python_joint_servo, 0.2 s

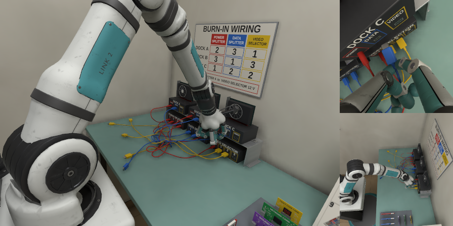R joints -15 26 109 -26 18 -141, 668 131 918, 49 -1 -87, -87 0 -49, 39, tips 0 28 100, 8 -2 147, 16 22 108, -16 22 108, -8 -3 147. Torso joints 633. Base. Camera 51 -343 1305, 56 75 -36, 81 -58 6
arm.servo_j([-0.265, 0.456, 1.909, -0.455, 0.310, -2.469])
arm.gripper.move(0.039)
arm.move_thumb(0.000, 0.028, 0.100)
arm.move_index(0.008, -0.002, 0.147)
arm.move_middle(0.016, 0.022, 0.108)
arm.move_ring(-0.016, 0.022, 0.108)
arm.move_little(-0.008, -0.003, 0.147)
torso.move(0.633)
base.move(0.000, 0.000, 0.000)

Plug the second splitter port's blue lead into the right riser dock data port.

arm.servo_j([-0.263, 0.457, 1.907, -0.442, 0.310, -2.489])
arm.gripper.move(0.038)
arm.move_index(-0.012, -0.003, 0.134)
arm.move_little(0.011, 0.001, 0.134)
